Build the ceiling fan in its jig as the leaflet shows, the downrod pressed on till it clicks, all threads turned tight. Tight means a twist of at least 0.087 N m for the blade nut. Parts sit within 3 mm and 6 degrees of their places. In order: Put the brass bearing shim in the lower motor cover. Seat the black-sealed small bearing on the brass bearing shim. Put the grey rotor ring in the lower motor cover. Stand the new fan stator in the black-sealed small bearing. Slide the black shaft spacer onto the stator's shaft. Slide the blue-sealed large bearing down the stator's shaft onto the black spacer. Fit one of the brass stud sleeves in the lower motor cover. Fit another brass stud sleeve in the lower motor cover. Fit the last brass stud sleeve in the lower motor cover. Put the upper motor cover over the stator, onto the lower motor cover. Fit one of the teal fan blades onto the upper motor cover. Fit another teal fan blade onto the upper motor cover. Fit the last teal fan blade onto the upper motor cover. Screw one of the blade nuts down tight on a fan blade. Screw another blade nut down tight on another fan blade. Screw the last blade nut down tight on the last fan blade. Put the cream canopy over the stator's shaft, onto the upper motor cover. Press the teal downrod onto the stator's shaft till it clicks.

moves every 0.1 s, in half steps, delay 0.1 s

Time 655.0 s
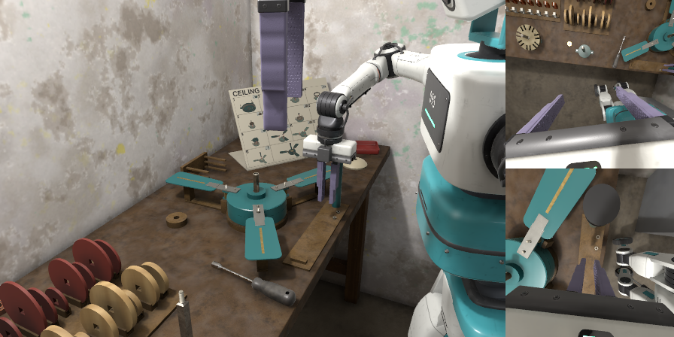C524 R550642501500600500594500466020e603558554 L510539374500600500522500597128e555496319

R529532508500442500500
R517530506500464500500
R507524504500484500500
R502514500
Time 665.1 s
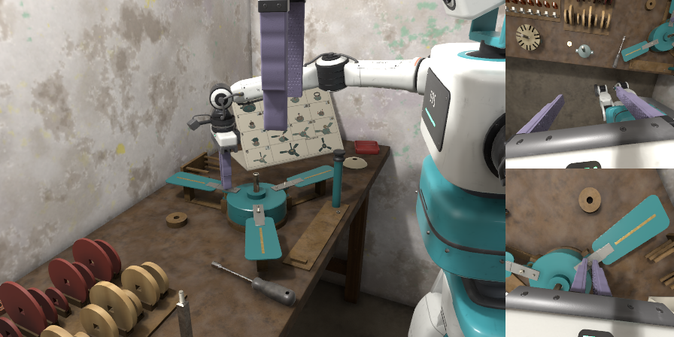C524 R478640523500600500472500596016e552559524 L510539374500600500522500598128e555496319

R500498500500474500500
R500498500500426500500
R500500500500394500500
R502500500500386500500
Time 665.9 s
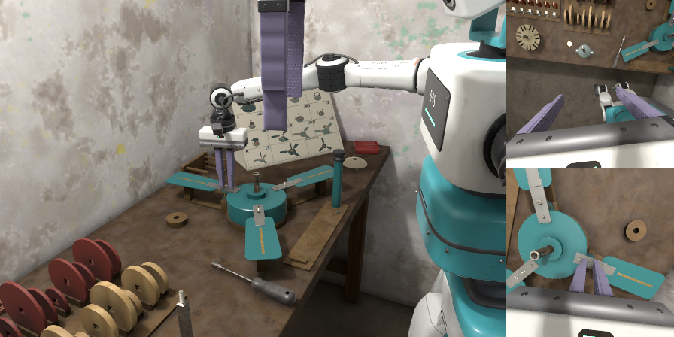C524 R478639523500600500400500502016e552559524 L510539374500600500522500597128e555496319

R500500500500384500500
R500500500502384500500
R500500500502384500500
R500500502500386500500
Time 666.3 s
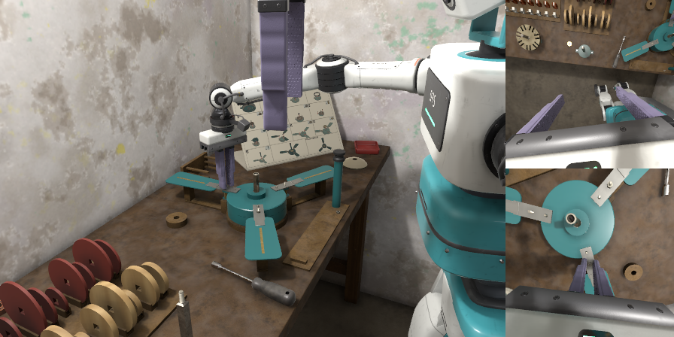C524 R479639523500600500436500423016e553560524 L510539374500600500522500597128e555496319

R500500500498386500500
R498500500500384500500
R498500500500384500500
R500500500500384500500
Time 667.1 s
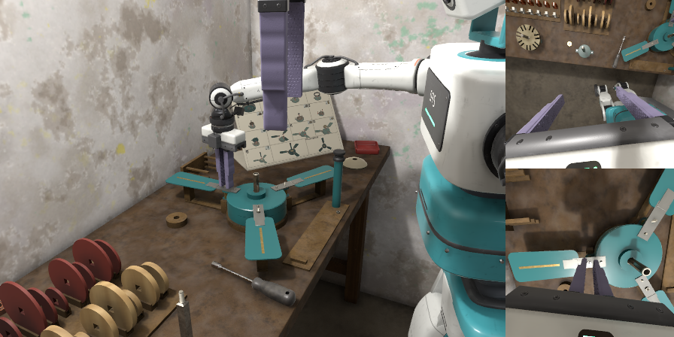C524 R478639523500600500588500453016e553560524 L510539374500600500522500597128e555496319

R500500500500384500500
R500500500500384500500
R500500500500390500500
R500500500500402500500
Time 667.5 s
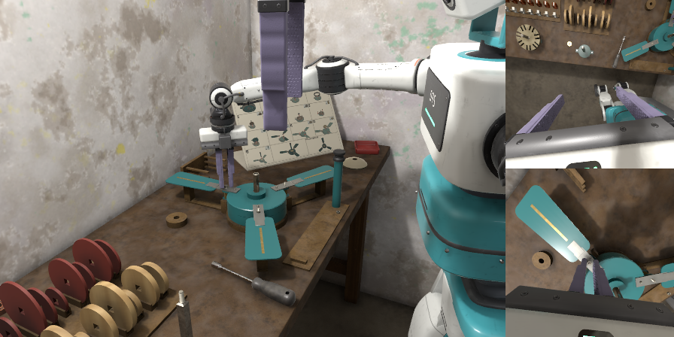C524 R478639524500600500592500538016e553561524 L510539374500600500522500597128e555496319

R500500500500430500484
R502500500500468500500
hold
hold
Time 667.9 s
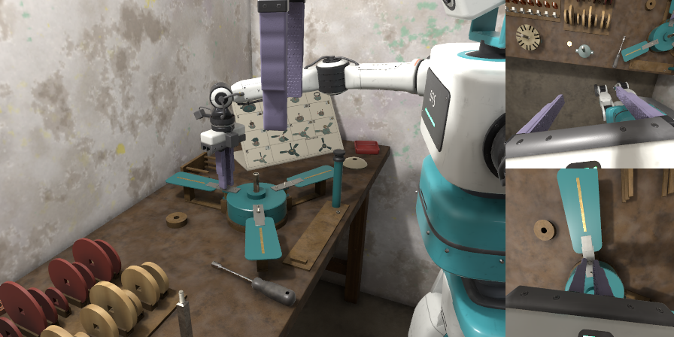C524 R479639524500600500568500573014e553561525 L510539374500600500522500597128e555496319

hold
hold
R500502500500526498500
R500502500500574498500
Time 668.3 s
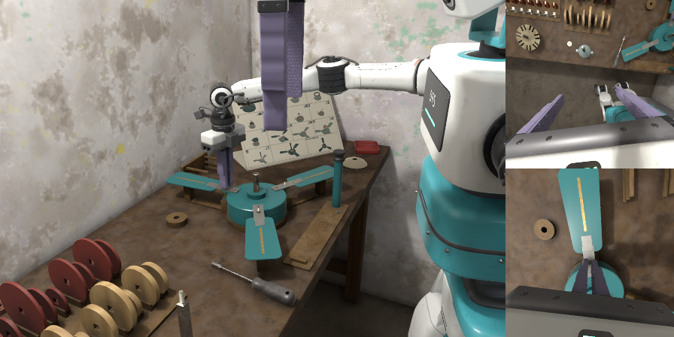C524 R478639523500600500574500567009e553561524 L510539374500600500522500597128e555496319

R500502500500606500500e498492500
R502502502500614500500
R502502502500616500500
R502502502500616500500
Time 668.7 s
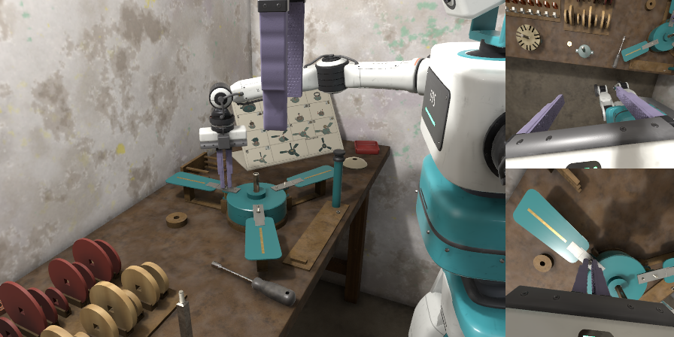C524 R478639523500600500599500488009e552560524 L510539374500600500522500598128e555496319

R502502500500616500500
R504502501500616498500
R504502501500614498500
R504502501500614500500
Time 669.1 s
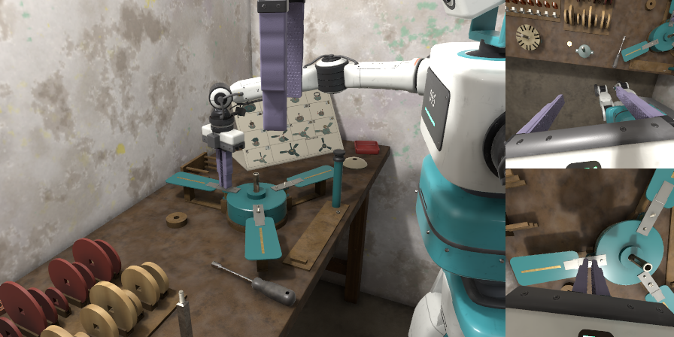C524 R478639523500600500554500416009e552560524 L510539374500600500522500598128e555496319

R506502501498616500500
R506502499498616498500
R506502499498616498500
R507502497498616498500
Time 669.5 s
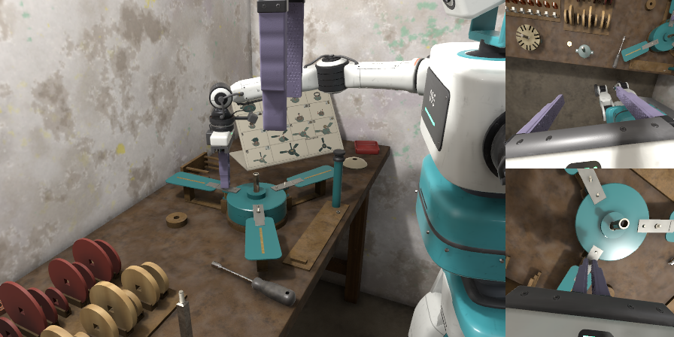C524 R478639524499600500458500409009e553560524 L510539374500600500522500597128e555496319

R505502497498616498500
R505502497498614498500
R505502497498614498500
R505502497498616498500
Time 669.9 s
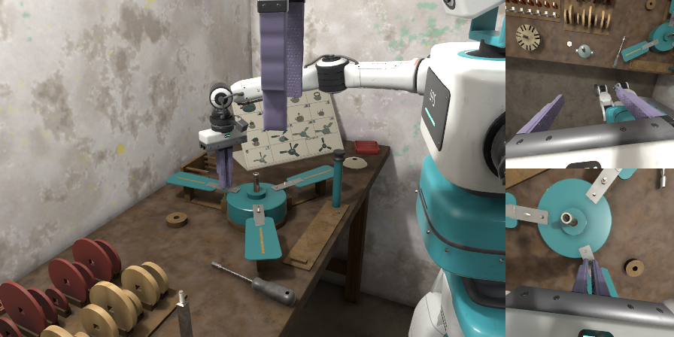C524 R478639524499600500406500465009e553560524 L510539374500600500522500597128e555496319

R503502495498616500500e496490499
R503502495498614500500
R503502495498614500500
R501502496498616500500
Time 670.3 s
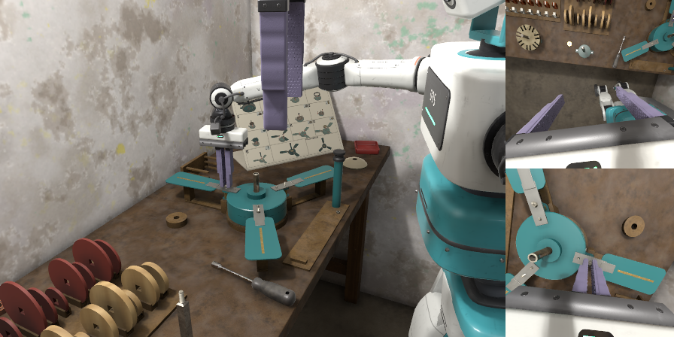C524 R478639524500600500414499551009e552558524 L510539374500600500522500597128e555496319

R501502496498610500500
R501502496498598500500
R501502496498570500500
R498502498500530500500
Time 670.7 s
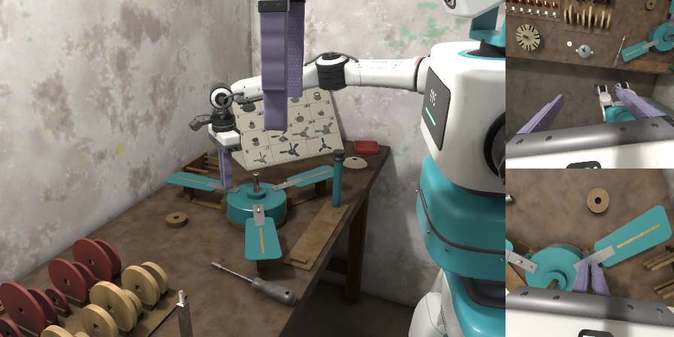C524 R479639524500600500469500595009e552558524 L510539374500600500522500597128e555496319

R498502498500506500500
hold
hold
R498502498498500500510
R498502498498500500507
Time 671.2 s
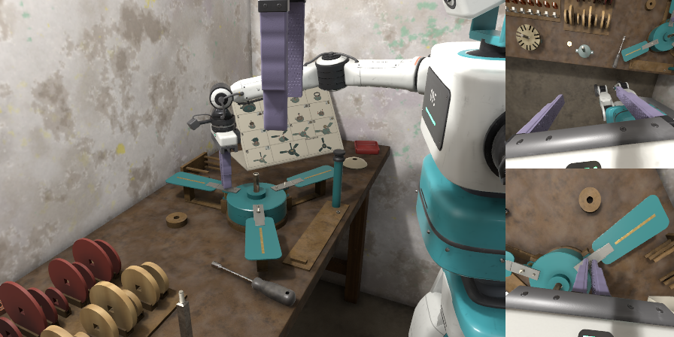C524 R479639524500600500472500596009e552558524 L510539374500600500522500597128e555496319

R498502498500498500500
hold
hold
hold
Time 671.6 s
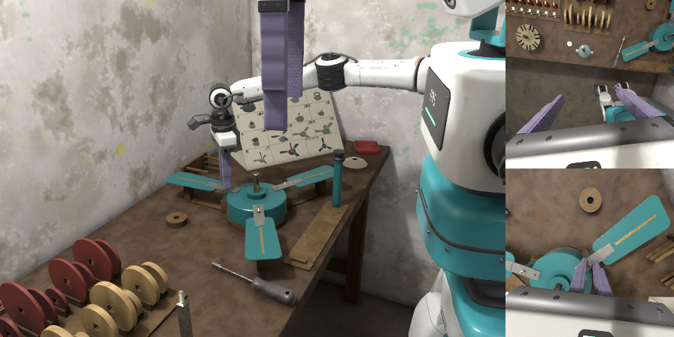C524 R478640523500600500471500596016e552558524 L510539374500600500522500598128e555496319

R502498500500474500500
R500500500500426500500
R500500502500394500500
R500500500500386500500
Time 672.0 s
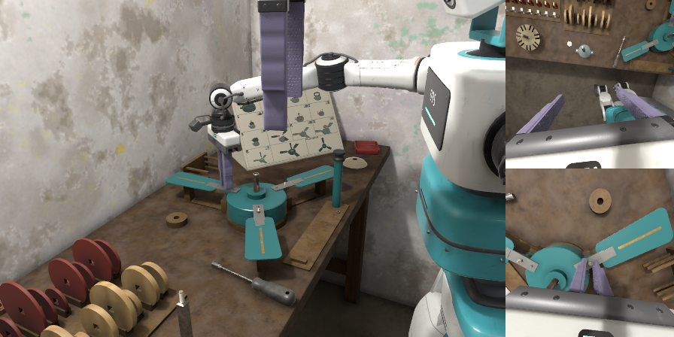C524 R478640523500600500438500579016e552559524 L510539374500600500522500598128e555496319

R500500500500384500500
R500500500500384500500
R500500500500384500500
R500500500500384500500
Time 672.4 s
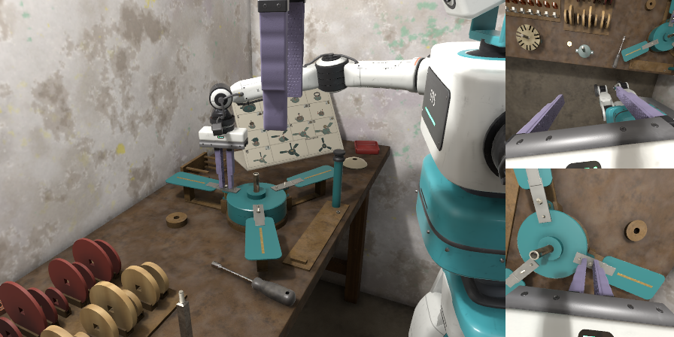C524 R478640523500600500400500502016e552559524 L510539374500600500522500597128e555496319

R500500500500386500500
R500500500500386500500
R500500500500384500500
R500500500500384500500
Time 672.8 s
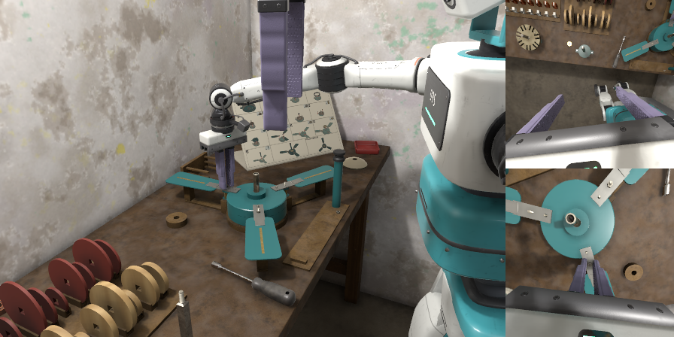C524 R479640523500600500436500424016e552560524 L510539374500600500522500597128e555496319

R500500500500384500500
R500500500500384500500
R500500500500384500500
R500500500500386500500
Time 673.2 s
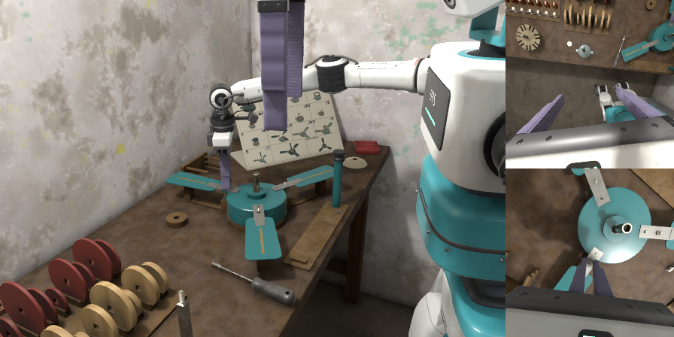C524 R479640523500600500519500402016e553560524 L510539374500600500522500597128e555496319

R500500500500386500500
R500500500500384500500
R500502500500384500500
R500502500500384500500
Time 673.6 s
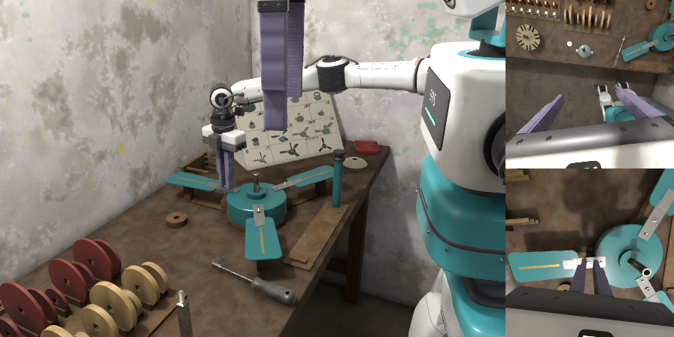C524 R478639523500600500588500453016e553560525 L510539374500600500522500597128e555496319

R500500500500384500500
R500500500500384498500
R500500500500392498500
R498500500500402500500
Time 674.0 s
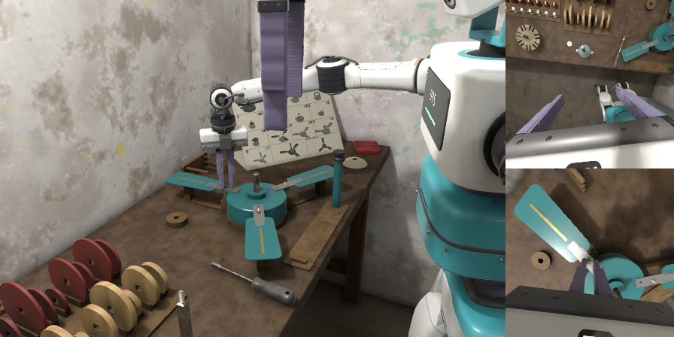C524 R479640524500600500592500539016e552561524 L510539374500600500522500597128e555496319

R500500500500430500484
R500500500500468500500
hold
hold
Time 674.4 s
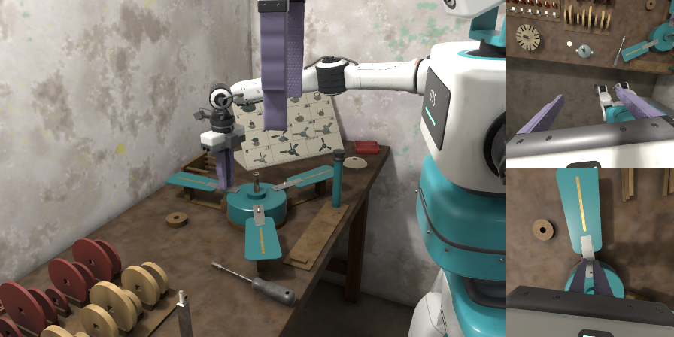C524 R478640524500600500568500573015e552561524 L510539374500600500522500597128e555496319

hold
hold
R500500500500526500500
R500500500500574500500
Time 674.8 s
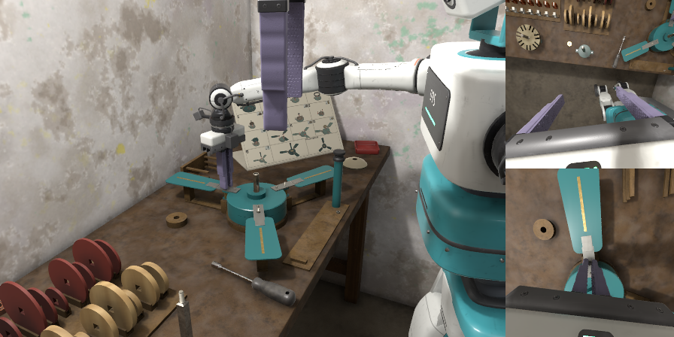C524 R478640523500600500574500567009e552561524 L510539374500600500522500597128e555496319

R500500500500606500500
R502500500500614500500
R502500500500614500500
R502500500500616500500e500492502
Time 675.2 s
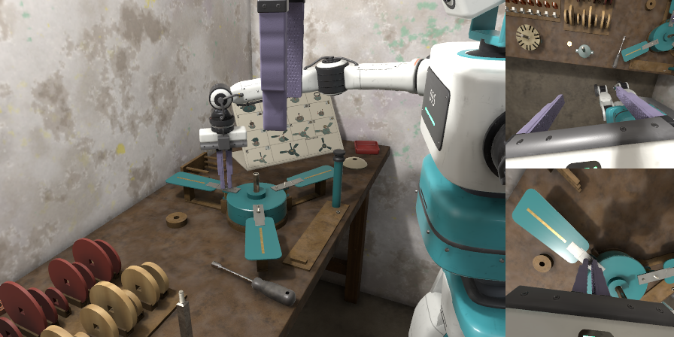C524 R478640523500600500599500489009e553561524 L510539374500600500522500598128e555496319

R502500500500616500500
R502500500500616500500
R504500501500616500500
R504500501500616500500
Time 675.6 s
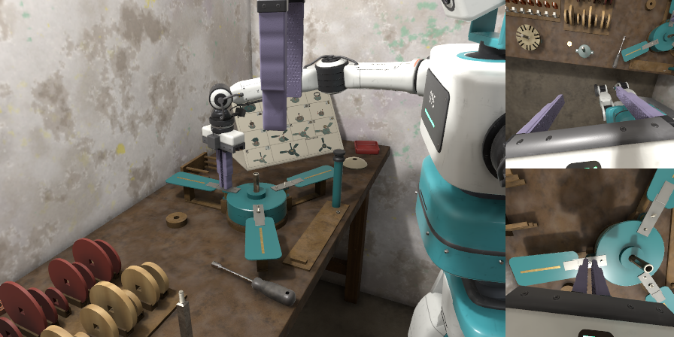C524 R478640524499600500544501410009e552560524 L510539374500600500522500597128e555496319

R504500499498616500500
R504500499498614498500
R504500499498614498500
R504500499498616498500
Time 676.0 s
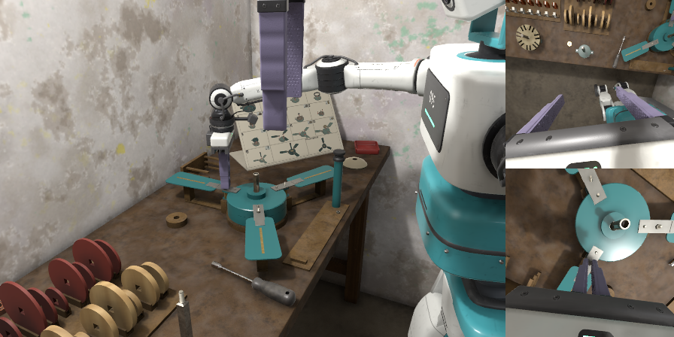C524 R478640524500600500469500405009e552560524 L510539374500600500522500597128e555496319

R505500497500616500500
R505500497500616500500
R505500497498616498500
R503500497498614498500
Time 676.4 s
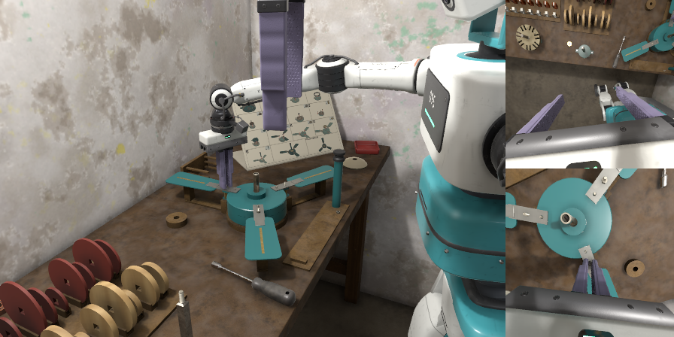C524 R478640524500600501406500465009e552560524 L510539374500600500522500597128e555496319

R503500497498614500500
R503500497498616500500
R503500497498616500500e498492500
R501500496498616500500
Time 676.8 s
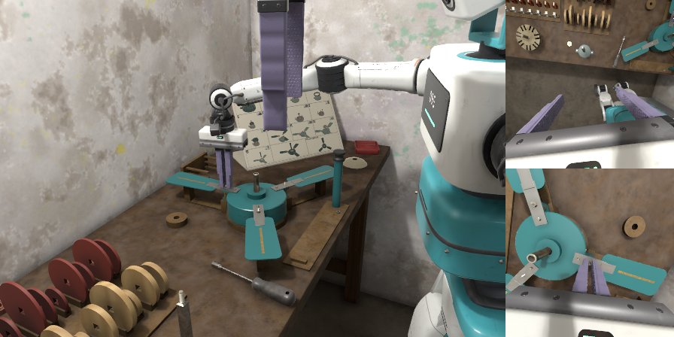C524 R478640524500600500420500560009e552559524 L510539374500600500522500597128e555496319

R501500496498608500500
R501500496500598500500
R500500498500570500500
R500500498498532500500
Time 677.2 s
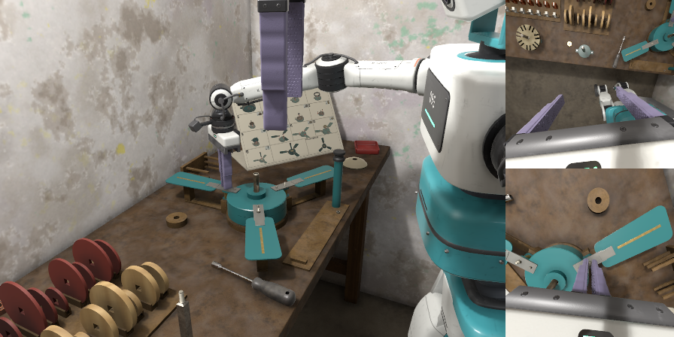C524 R478640524500600501468500595009e552559524 L510539374500600500522500597128e555496319

hold
hold
R500500498500498500510
R500500498500500500507
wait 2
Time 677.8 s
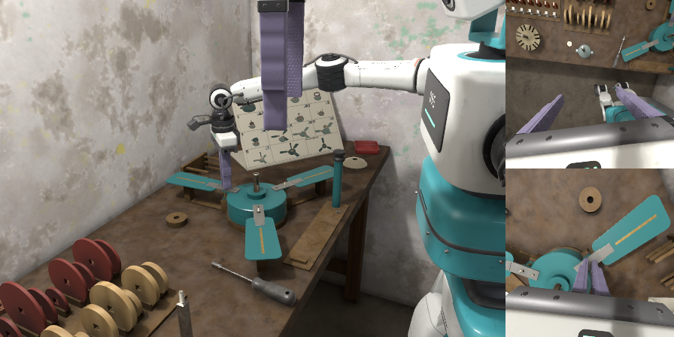C524 R478640524500600500472500596009e552559524 L510539374500600500522500597128e555496319

hold
hold
R500500502500490500500
R500500502500450500500
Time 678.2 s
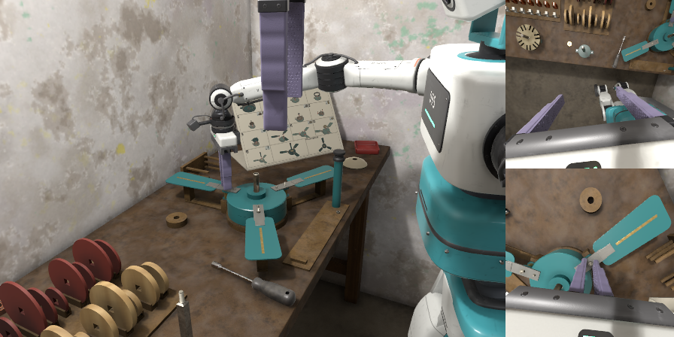C524 R478640523500600500470500596016e552559524 L510539374500600500522500598128e555496319

R500500500500408500500
R500500500500388500500
R500500500500384500500
R500500500500384500500
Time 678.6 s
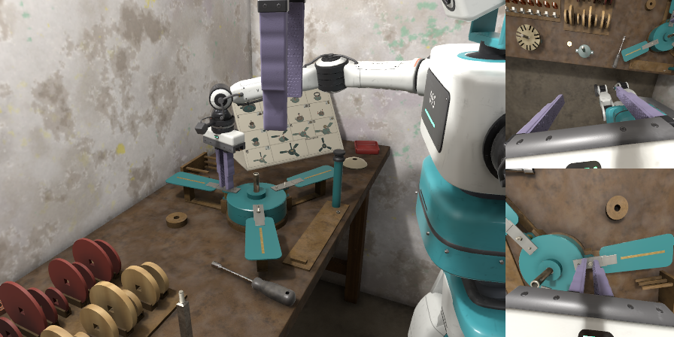C524 R478640524500600500416500554016e552559524 L510539374500600500522500597128e555496319

R500500500500384500500
R500500500500384500500
R500500500500386500500
R500498500500386500500
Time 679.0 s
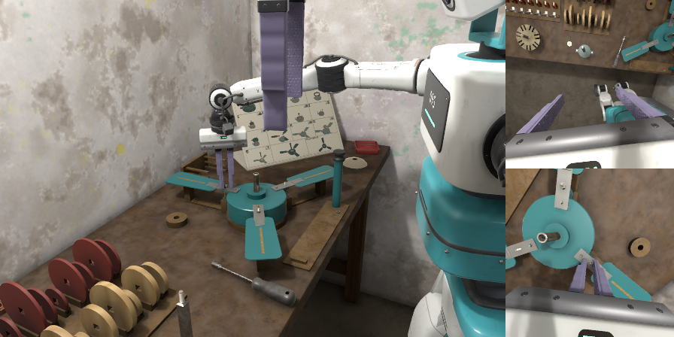C524 R478640524501600500405501469016e552560524 L510539374500600500522500597128e555496319

R500498500500384502500
R500500500500384502500
R500502500500384500500
R500500500500384500500
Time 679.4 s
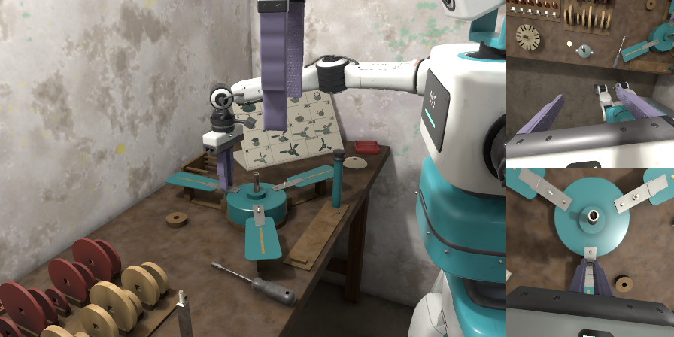C524 R479640524500600500465500407016e553560524 L510539374500600500522500597128e555496319

R500500500500384500500
R500500500500386500500
R498500500500386500500
R500500500500384500500
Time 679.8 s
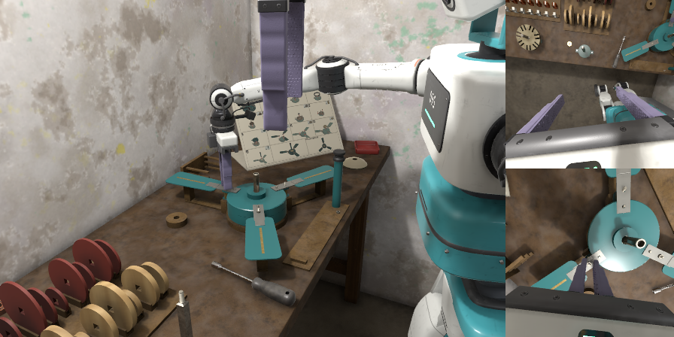C524 R478640523500600500550500413016e553561524 L510539374500600500522500597128e555496319

R500500500500384500500
R500500500500384500500
R500500500500384500500
R500500500500384500500
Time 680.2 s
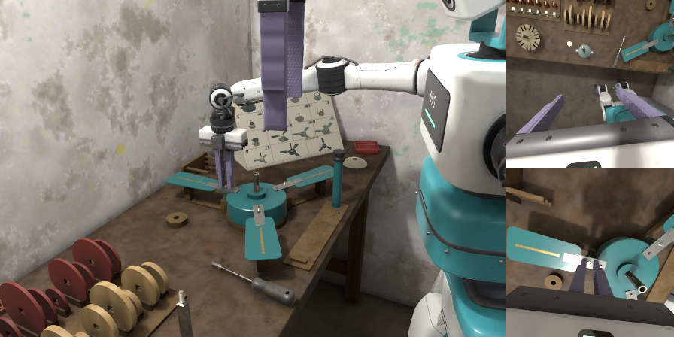C524 R478640523500600500599500485016e553561524 L510539374500600500522500597128e555496319

R500500500500386500500
R500500500500396500500
R500500500500414500484
R500500500500450500500
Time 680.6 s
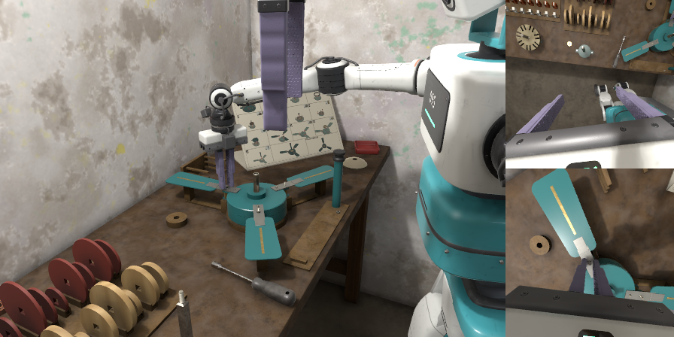C524 R478640524500600500578500562016e553561524 L510539374500600500522500597128e555496319

R500500500500482500500
hold
hold
hold
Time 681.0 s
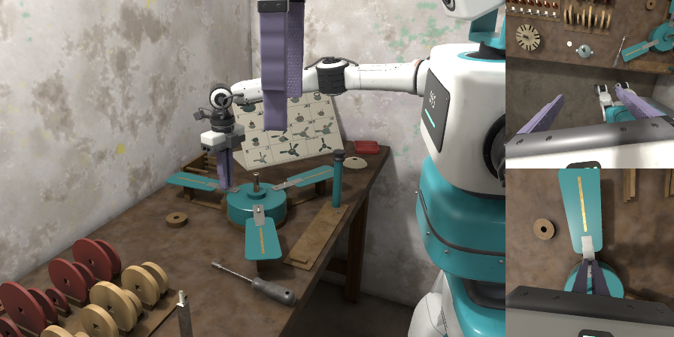C524 R478640523500600499568500573009e553561524 L510539374500600500522500597128e555496319

R500500500502510500500
R500500500500550500500e498492500
R500500500500592500500
R500500500500612500500
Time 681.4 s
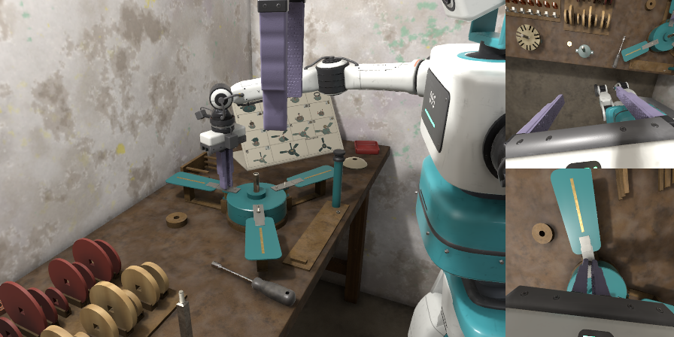C524 R478640523500600500585500553009e552560524 L510539374500600500522500597128e555496319

R502500500500616500500
R502500500500616500500
R502500500500616500500
R502500500500616500500
